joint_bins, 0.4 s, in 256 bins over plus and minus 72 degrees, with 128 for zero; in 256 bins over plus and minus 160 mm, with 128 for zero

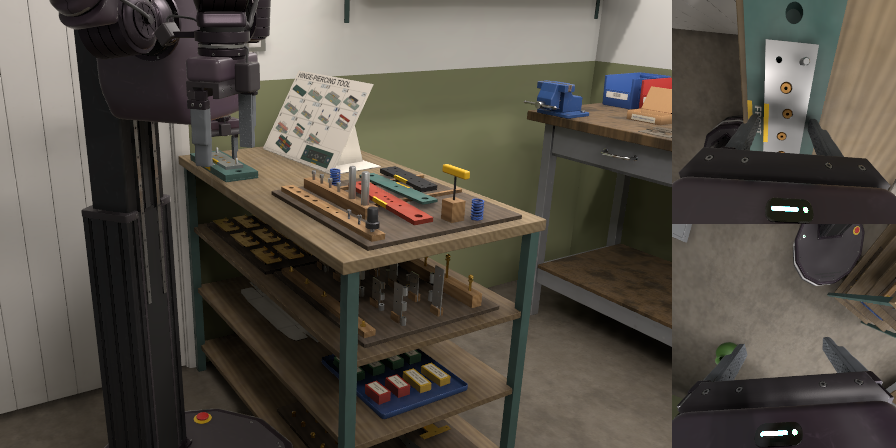R joints 9 127 0 128 -74 34 130, 338 -370 1156, 0 0 -100, 0 100 0, 110. L joints 87 137 -147 51 -38 35 -19, -257 671 855, 0 0 -100, 64 77 0, 71. Torso joints 801. Base. Camera 780 -1169 1361, -32 89 -33, 94 34 1

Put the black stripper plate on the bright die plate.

128 128 128 128 128 128 128 255 122 129 133 132 127 128 129 167 128 128 128 128
